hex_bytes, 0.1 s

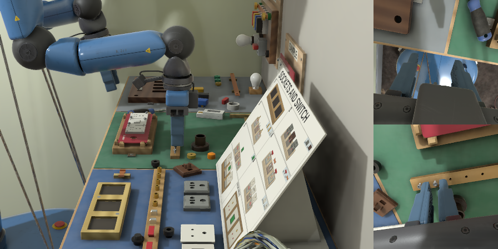R -18 476 1234, 0 100 0, 0 0 100, 14. L -206 435 1558, 26 97 0, 0 0 -100, 54. Base. Camera 510, 0 34 94, 100 -1 0

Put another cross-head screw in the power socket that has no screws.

7F5800823800800800DAB8008008008008008006D7800800800
